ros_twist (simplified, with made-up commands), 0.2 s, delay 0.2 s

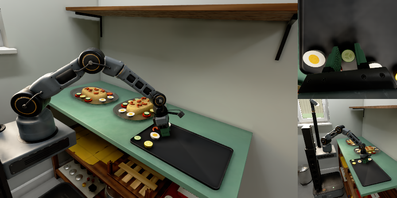R 472 -449 23, 15 -31 -94, -91 -42 0, 34. Base. Camera -201 -759 495, 78 50 -38, 57 -82 8

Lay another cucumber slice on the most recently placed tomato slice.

twist: {linear: {x: 0.009, y: 0.032, z: 0.123}, angular: {x: 0.01, y: 0.00, z: 0.04}}
gripper: {position: 0.033}
cmd_vel: {linear: {x: 0.000, y: 0.000}, angular: {z: 0.00}}
